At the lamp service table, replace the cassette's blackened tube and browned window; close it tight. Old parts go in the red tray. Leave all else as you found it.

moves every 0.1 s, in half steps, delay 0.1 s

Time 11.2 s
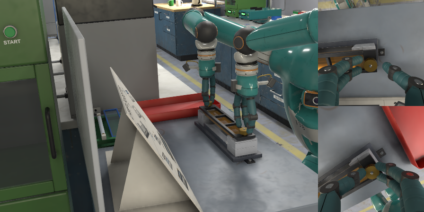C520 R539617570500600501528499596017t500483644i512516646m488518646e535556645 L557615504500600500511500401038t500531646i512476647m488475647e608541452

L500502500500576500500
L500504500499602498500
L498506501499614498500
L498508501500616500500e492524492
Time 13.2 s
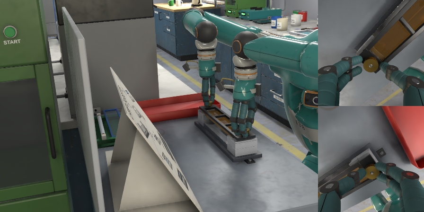C520 R539617570500600501528499596017t500483644i512516646m488518646e535556645 L557618504500600500566500575033t500526646i512476647m488475647e602563445

L499502498500616500500
L499502498500618500500e499510498
L501504497499618498500
L501504497499612498500
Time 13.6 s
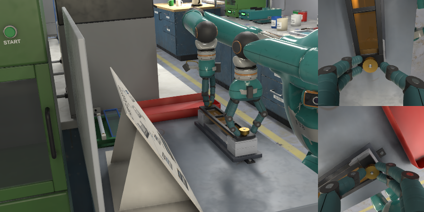C520 R539617570500600501528499596017t500483644i512516646m488518646e536556645 L557618504500600501600500498033t500526646i512476647m488475647e602567445

L500504500500574500500
L500502500500530500500
hold
hold
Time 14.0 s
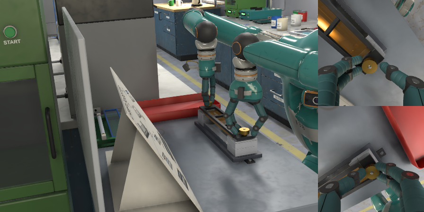C520 R539617570500600501528499596017t500483644i512516646m488518646e536556645 L557619504500600500584500446033t500526646i512476647m488476647e601569445

L500496500499498503500t500496500i500504500m500504500
L500494500t500494500i500505500m500505500
L500494500500496500500t500494500i500505500m500505500
L500498500500488500500t500494500i500505500m500505500
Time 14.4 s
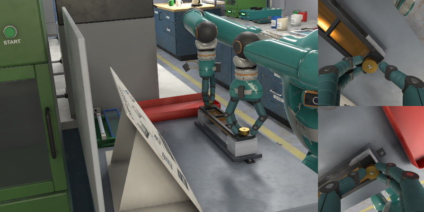C520 R539617570500600501528499596017t500483644i512516646m488517646e535556645 L557618504499600500585500447028t500523646i512478647m488478647e601569445

L500500500500448500500t500495500i500501500m500505500
L500500500500406500500t500495498i500504499m500504499
L500500500503384501500t500486494i500511496m500510496e503482501
L501500502501378502500t500478489i500518493m500516493
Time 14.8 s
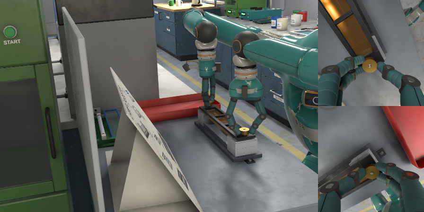C520 R539617570500600501528499596017t500483644i512516646m488518646e535556645 L557618504500600500598500481021t500519646i512481647m488482647e601568445

L499500503501378502500t500477489i500518493m500516493
L498500501501378502500t500477488i500519492m500516493
L497498499503378501500t500477488e506480499
L497498499503378501500
